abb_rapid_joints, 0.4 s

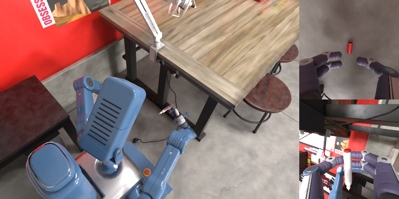R joints 113 -14 77 122 -101 22, 614 93 404, 13 92 37, 25 33 -91, 11, tips 0 -17 131, 12 11 130, -12 10 130. L joints 130 54 105 107 32 47, 419 441 75, 0 0 -100, 92 39 0, 31, tips 0 25 130, 12 -24 131, -12 -24 131. Torso joints 15. Camera -26 -311 1491, 43 40 -81, 71 -70 3
T_ROB_R: MoveAbsJ [112.7,-14.0,76.9,122.4,-100.5,22.4], vmax, fine, tool0;
T_ROB_R: g_MoveTo 10.9;
T_ROB_R: Set_thumb [0.0,-17.4,130.7];
T_ROB_R: Set_index [11.5,11.0,130.2];
T_ROB_R: Set_middle [-11.5,10.2,129.7];
T_ROB_L: MoveAbsJ [130.3,53.6,105.3,107.0,32.3,46.8], vmax, fine, tool0;
T_ROB_L: g_MoveTo 31.3;
T_ROB_L: Set_thumb [0.0,24.8,129.6];
T_ROB_L: Set_index [11.5,-23.7,130.7];
T_ROB_L: Set_middle [-11.5,-23.5,130.6];
Set_torso [15.4];

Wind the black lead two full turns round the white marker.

T_ROB_R: g_MoveTo 0.0;
T_ROB_R: Set_thumb [0.0,6.8,113.5];
T_ROB_R: Set_index [11.5,-7.1,119.1];
T_ROB_R: Set_middle [-11.5,-6.7,119.7];
T_ROB_L: MoveAbsJ [127.3,52.4,104.4,107.4,29.6,46.9], vmax, fine, tool0;
T_ROB_L: g_MoveTo 30.7;
T_ROB_L: Set_thumb [0.0,24.6,129.5];
T_ROB_L: Set_index [11.5,-23.1,131.0];
T_ROB_L: Set_middle [-11.5,-22.9,131.0];
